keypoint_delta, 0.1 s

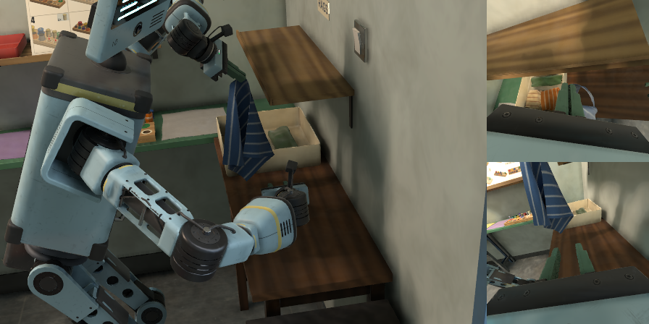R 28 839 1504, -13 24 96, 99 -1 14, 30. L -54 610 1736, 65 69 33, 0 44 -90, 2. Base. Camera 994, -3 45 89, 100 8 0

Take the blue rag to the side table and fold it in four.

R500500500 L500500500500498504500502496 B500500500
